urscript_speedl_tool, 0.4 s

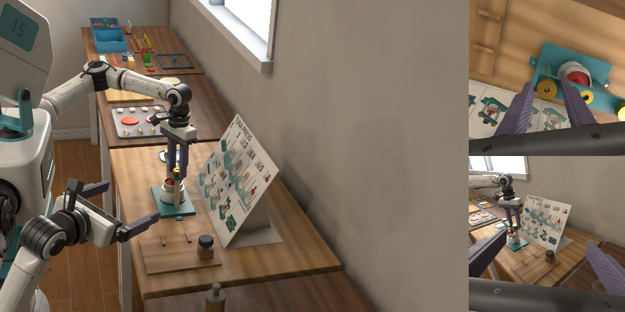R -184 671 1058, 43 23 87, 85 21 -48, 128. L -125 904 1627, 0 100 0, -68 0 73, 44. Base. Camera 1926, 3 46 89, 100 -6 0

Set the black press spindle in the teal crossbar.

speedl(in_tool([0.000, 0.000, 0.000, 0.00, 0.00, 0.00]), a=5) # right
rq_move(0) # right
speedl(in_tool([0.043, -0.059, -0.079, 0.01, 0.00, -0.82]), a=5) # left
rq_move(150) # left
set_base([0.000, 0.000, 0.000])
